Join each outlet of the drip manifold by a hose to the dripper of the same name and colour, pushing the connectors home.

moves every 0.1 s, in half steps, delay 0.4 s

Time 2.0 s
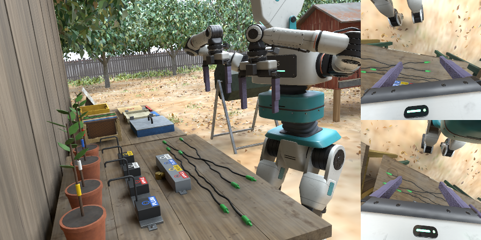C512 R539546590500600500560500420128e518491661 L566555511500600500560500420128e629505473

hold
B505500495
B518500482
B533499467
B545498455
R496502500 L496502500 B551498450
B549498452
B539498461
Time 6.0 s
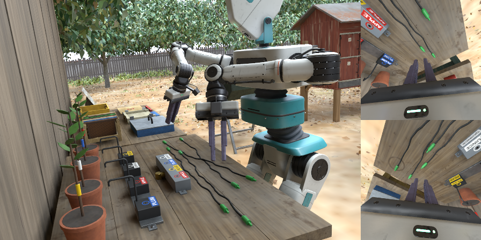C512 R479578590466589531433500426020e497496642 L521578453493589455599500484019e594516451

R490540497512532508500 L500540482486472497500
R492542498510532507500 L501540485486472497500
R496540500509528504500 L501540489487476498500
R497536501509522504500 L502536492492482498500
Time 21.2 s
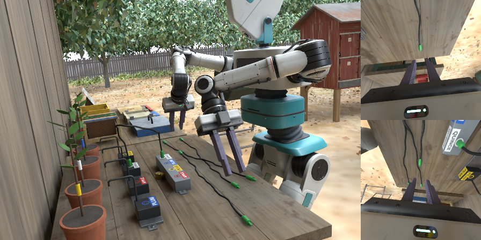C512 R488582572484583554404500472032e499503606 L531582434519583447594500534032e589509454

R500518500 L500518500
R500508500 L500508500
hold
hold
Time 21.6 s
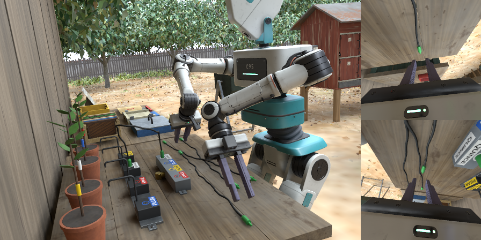C512 R490596573480576561405500468032e500512599 L533596428519576438596500529032e588516453

R500502500 L499502502
R500514500500504500500 L499514502
R498530499500508500500 L499530502
R499540497500506500500 L500540500
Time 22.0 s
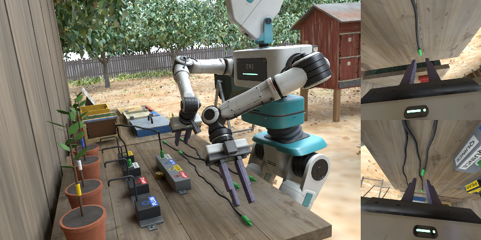C512 R490599573480577561405500468032e500513599 L533599427519577438596500529032e588517453

R500544500 L500542500
R502536501 L500536500
R500524500 L500526500
R500512500 L500512500
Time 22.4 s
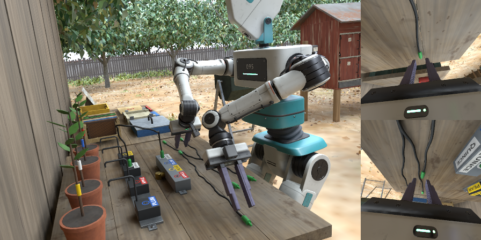C512 R490603573482577562404500471032e501516598 L533603428519577439596500529032e587519454

R500504500
hold
R500500500500500500468 L500500500500500500468
hold
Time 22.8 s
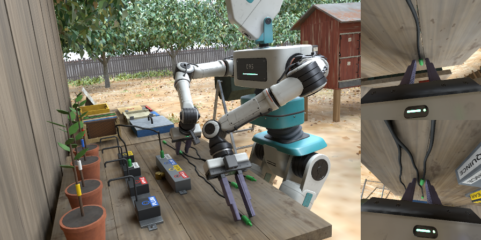C512 R490610573482577562404500472032e501521597 L533610428519577439596500529032e585522455

hold
hold
hold
hold
hold
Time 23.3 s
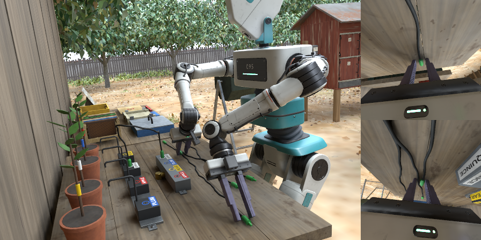C512 R490610573482577562404500472018e501521597 L533610428519577438596500529026e585523455

hold
R499478497498502499500 L500478500502500501500
R499452497496502500500 L497452501504498502500
R499426493490506497500 L493426505510494503500e516458495
R501410485485510495500 L486410511516492503500
R501406476478512494500 L476404517521490508500
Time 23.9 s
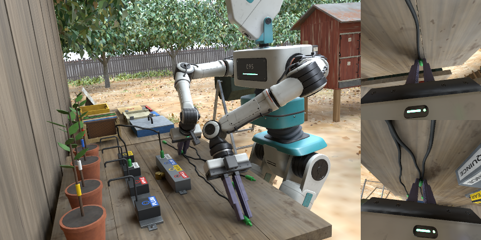C512 R490610573482577562404500472013e501521597 L533610428519577438596500529013e585523455

R501408467476514495500 L469408523524488510500
R499414457473516496500 L459414529527486509500
R498422450471516495500 L449422535528486511500
R497432443469516496500e505466518 L444432537529486514500
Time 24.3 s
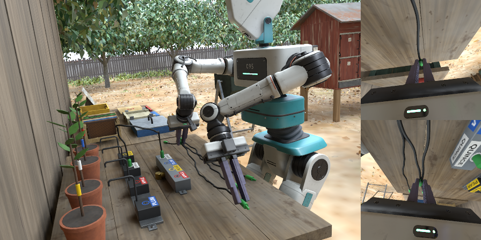C512 R490596571486581556403500476013e499511602 L531596429519581445595500532013e588515453

R499442439468516498500e505470516 L443442539529486514500
R498452437468516498500 L440452542529486514500
R496460436468516498500 L436460544528486516500
R497468434467518499500 L436468544525484517500
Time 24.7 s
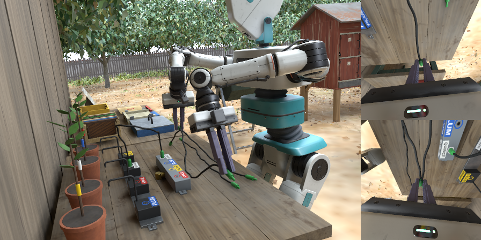C512 R490577562495592540401500487013e499501609 L523577435516592464591500541013e587508455

R498474432468518502500 L438474545525484517500
R499480430467516504500 L437480547526486519500
R499484430467516504500 L438486550526486519500
R498490432467516504500 L438492550525486521500
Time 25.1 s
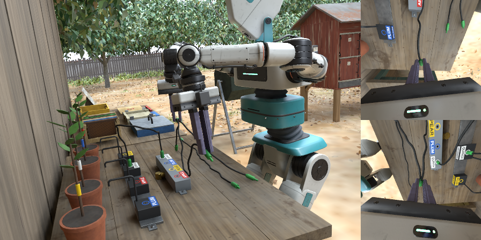C512 R490565549500599517400500499013e499497612 L510565444509599487586499551013e578506461

R496496431467516504500 L438496550525486521500
R497502429468516507500 L437502547525484521500
R497506429467516508500 L435506546524484523500
R498512432469516509500 L433512545522486524500
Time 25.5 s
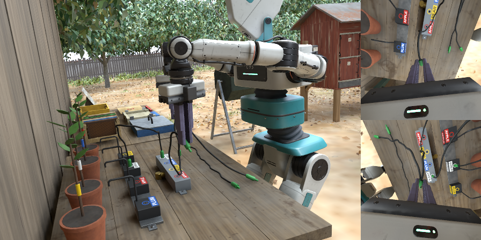C512 R489561534499600493401500512013e499496613 L496561455496600507580500561013e571506466

R497518434469518509500 L434516543522486524500
R498526432468518511500e500508491 L431524544523486525500
R497530434470516512500 L433530541521484526500
R495538437470516512500 L435538537521484526500
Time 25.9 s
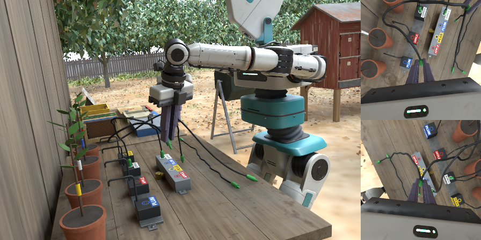C512 R489561518492595469403500525013e498498614 L482561465478595523572500569013e569510467

R495548442469516514500 L439548534521486526500
R497562447471516515500 L444564533518486527500e511558492
R499572453473516514500 L452572530516486526500
R501568467479512512500 L468570520514488522500
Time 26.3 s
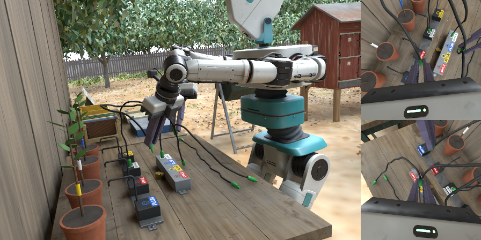C512 R488566504480584450407499537013e498501612 L467566475459584535564500577013e568518466

R498558481485508508500 L481562511508492515500
R497542492491504505500 L493544505
R497530496 L498530504
R498518499 L500518500500500500500
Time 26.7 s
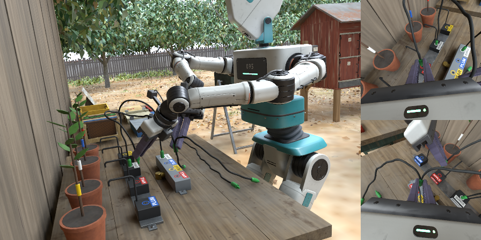C512 R488579492465570437412500548013e498510605 L455579482440569540555500583013e570530465

R499508502 L500512500
R499502502
hold
hold
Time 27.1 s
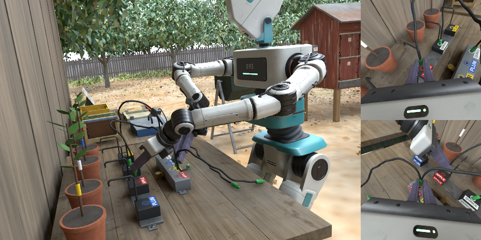C512 R487589489460563434414500551013e498520602 L452589484434563540552500585013e571538466

hold
hold
hold
hold
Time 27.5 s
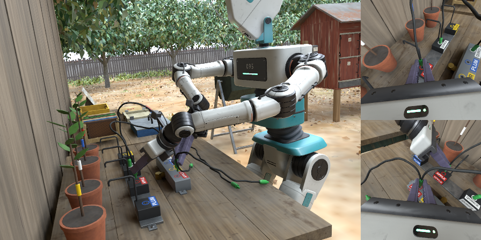C512 R487590489460563434414500551013e498521602 L452590484434563540552500585013e571539466

hold
hold
hold
hold
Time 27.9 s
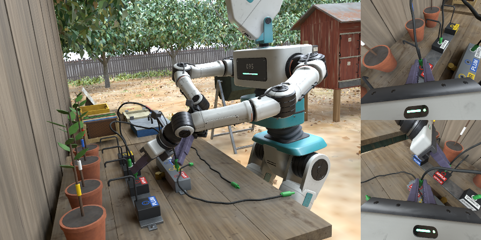C512 R487590489460563434414500551013e498521602 L452590484434563540552500585013e571539466

hold
hold
hold
R496508498
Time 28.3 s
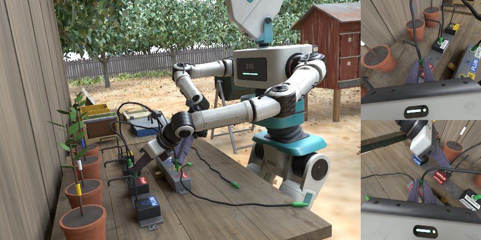C512 R487590489460563434414500551013e498521602 L452590484434563540552500585013e571539466

R495516496 L502502501
R499516497 L502504501
R503512499 L501506498
R507506499
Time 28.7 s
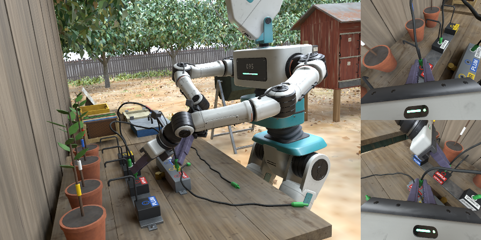C512 R487590489460563434414500551013e498521602 L452590484434563540552500585013e571539466

R513502497e503494490 L500504500
R513500497e504496491 L499504502
R510500498e502500496 L500504500
R499498502e499500502 L500504500
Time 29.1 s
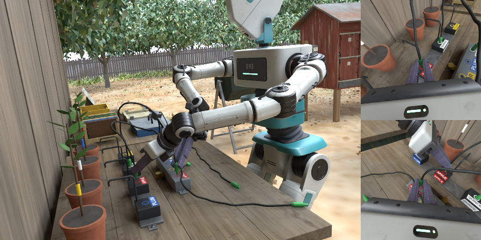C512 R487593489460563434414500551013e499524602 L452591484434563540552500585013e571540466

R490500502e499496502 L500508500
R486500502e498498504 L500508500
R490500502 L500506500
R496502500 L500506500
